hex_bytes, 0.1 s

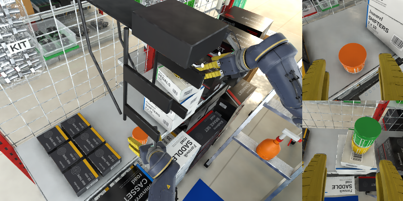R 233 436 556, -44 70 56, 77 -1 63, 95. L 39 747 438, -25 57 78, 95 0 31, 96. Camera 836, 7 75 66, 100 -9 0

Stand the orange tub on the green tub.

71E79D89E82B79B7D623D7A976B73681E7977E122B
